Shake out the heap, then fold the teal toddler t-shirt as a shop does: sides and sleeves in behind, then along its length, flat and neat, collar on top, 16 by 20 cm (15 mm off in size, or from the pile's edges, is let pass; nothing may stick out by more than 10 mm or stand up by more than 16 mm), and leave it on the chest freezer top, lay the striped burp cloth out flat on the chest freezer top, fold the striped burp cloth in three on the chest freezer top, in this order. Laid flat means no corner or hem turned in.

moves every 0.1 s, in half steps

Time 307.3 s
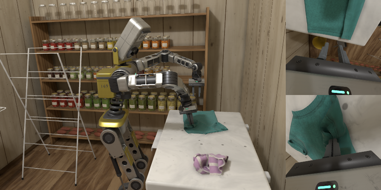C518 R573670617523597495409524534002e532581563 L592643680500600500402500521031e540574728

hold
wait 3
R503490497500502503500
R507478496501504507500
R510472493502504509500
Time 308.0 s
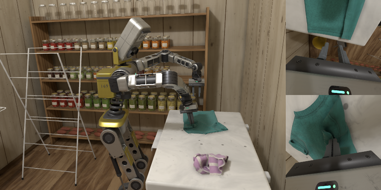C518 R574668616521598495409521535002e532580563 L592643680500600500402500521031e540574728

R512472492504506510500
R519476488505514512500
R529482482505520514500
R534486478505522517500
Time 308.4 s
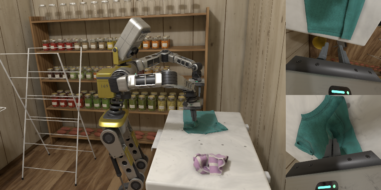C518 R577663614514599497410514542002e532580562 L592643680500600500402500521031e540574728

R534488478506524519500
R532498482506522516500
R532512482504518513500
R533518483502516514500
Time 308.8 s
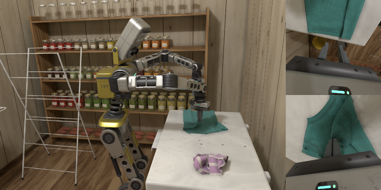C518 R585662609500600500418500558002e533585564 L592643680500600500402500521031e540574728

R533520483502516514500
R530526486502516511500
R526532487501514507500
R515522492500508506500
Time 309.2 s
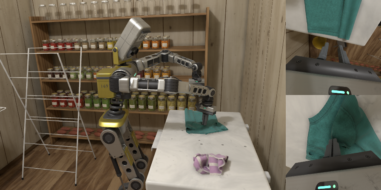C518 R591668606491600502426492566002e535593573 L592643680500600500402500521031e540574728

hold
hold
hold
hold
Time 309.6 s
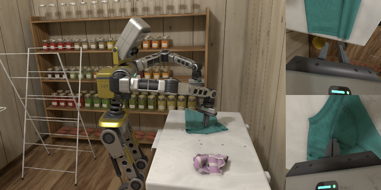C518 R592669606490599502426491567002e535594574 L592643680500600500402500521031e540574728

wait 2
R501506499
R501512499500500500510
R500510500500500500508
hold
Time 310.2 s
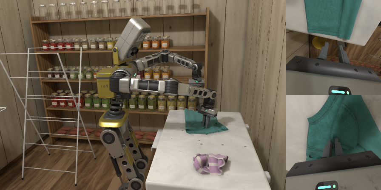C518 R592670605490599502426491567010e535595575 L592644680500600500402500521031e540574728

hold
R499500499500500500510
hold
hold
